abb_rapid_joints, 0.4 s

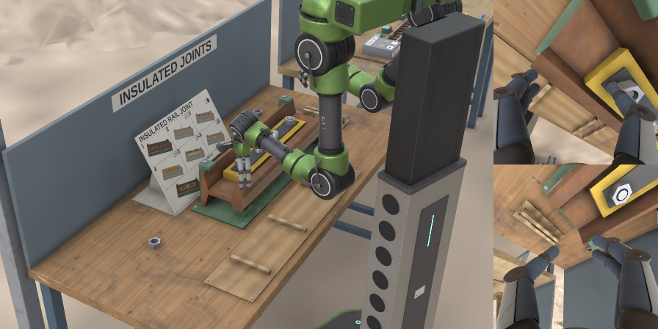R joints 0 20 93 -40 -101 -85, 631 -289 252, 31 0 -95, 17 98 5, 49, tips 0 -34 146, 12 33 147, -12 32 146. L joints 6 -14 116 25 -70 141, 427 215 141, 0 -1 -100, 86 -50 0, 104, tips 0 58 147, 12 -63 147, -12 -63 147. Torso joints 768. Base. Camera -1095 1422 1415, 66 -53 -54, -63 -78 0
T_ROB_R: MoveAbsJ [-0.3,20.2,93.3,-40.3,-100.8,-85.4], vmax, fine, tool0;
T_ROB_R: g_MoveTo 49.4;
T_ROB_R: Set_thumb [0.0,-34.0,145.7];
T_ROB_R: Set_index [11.5,32.7,146.6];
T_ROB_R: Set_middle [-11.5,32.3,146.2];
T_ROB_L: MoveAbsJ [6.5,-14.1,115.7,24.6,-69.6,141.4], vmax, fine, tool0;
T_ROB_L: g_MoveTo 104.2;
T_ROB_L: Set_thumb [0.0,58.3,146.8];
T_ROB_L: Set_index [11.5,-63.0,147.1];
T_ROB_L: Set_middle [-11.5,-63.0,146.9];
Set_torso [768.2];
Set_base [0.0,0.0,0.0];

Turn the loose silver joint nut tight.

T_ROB_R: MoveAbsJ [-0.2,19.9,94.0,-40.3,-101.0,-85.6], vmax, fine, tool0;
T_ROB_R: g_MoveTo 49.8;
T_ROB_R: Set_thumb [0.0,-33.8,145.5];
T_ROB_R: Set_index [11.5,32.3,146.5];
T_ROB_R: Set_middle [-11.5,32.6,146.2];
T_ROB_L: MoveAbsJ [0.1,-9.9,112.1,20.4,-67.4,148.4], vmax, fine, tool0;
T_ROB_L: g_MoveTo 111.4;
T_ROB_L: Set_thumb [0.0,65.8,145.0];
T_ROB_L: Set_index [11.5,-63.3,147.0];
T_ROB_L: Set_middle [-11.5,-63.3,146.8];
Set_base [0.5,0.6,0.0];
